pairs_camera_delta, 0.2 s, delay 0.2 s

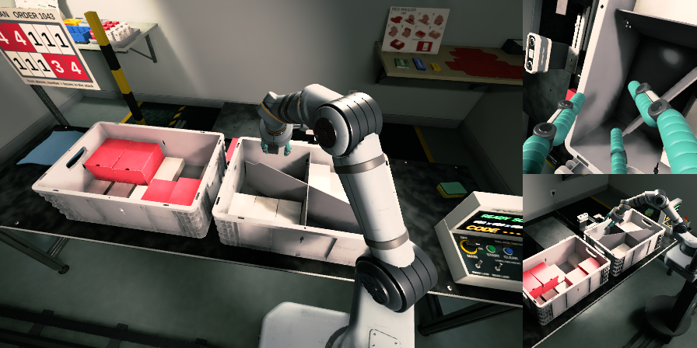R 59 -101 887, 9 20 98, 78 60 -19, 68. Base. Head 10 49. Camera 871, 0 -66 -75

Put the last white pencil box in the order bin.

position x=-1 y=+0 z=+0 rotation rx=+0.0 ry=+0.0 rz=-0.1 | base forward=+3 left=-112 turn_left=+0.1
